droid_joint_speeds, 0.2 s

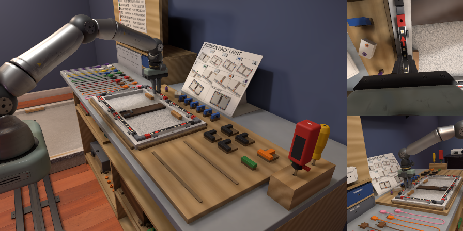R joints -26 58 -15 56 13 67 103, 689 222 61, 0 -1 -100, -100 0 0, 15. Torso joints 453. Camera 133 -839 502, 47 76 -44, 85 -53 0

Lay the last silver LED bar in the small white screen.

[0.00, 0.03, 0.00, 0.02, 0.00, -0.04, 0.00, 1.00, 0.000]
